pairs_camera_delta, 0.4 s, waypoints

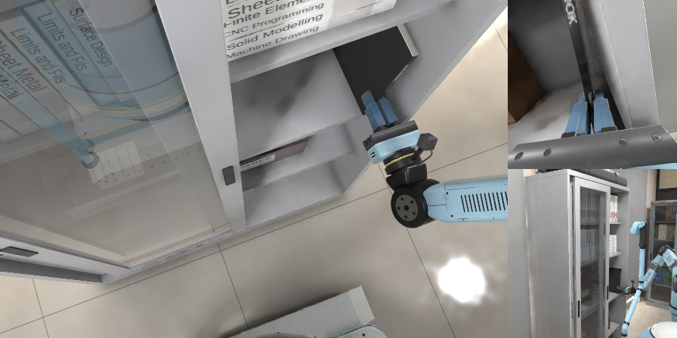R 232 -140 1058, -35 -91 20, 92 -31 23, 12. Camera 1057, 0 -24 -97

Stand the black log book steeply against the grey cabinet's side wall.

position x=+0 y=+1 z=+1 rotation rx=-0.6 ry=+0.3 rz=-0.2 grip=+10
